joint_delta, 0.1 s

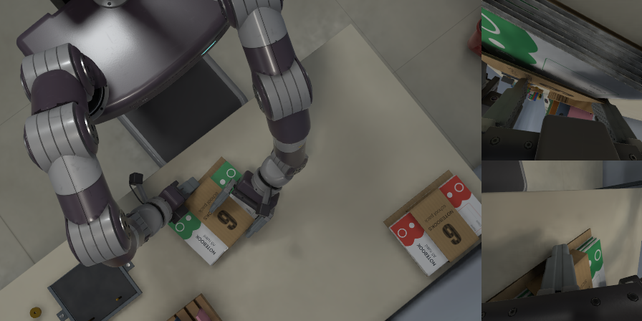R joints 22 53 41 93 -108 -42 81, 317 -141 22, -4 70 -71, -3 71 70, 0. L joints -20 61 35 72 -74 -49 -151, 442 -121 41, 8 -80 -60, 95 24 -20, 94. Torso joints 830. Base. Camera 458 -114 1362, -8 7 -99, 66 75 0

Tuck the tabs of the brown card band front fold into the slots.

R514487517516507508472501 L500508497497493501510499 B500500500
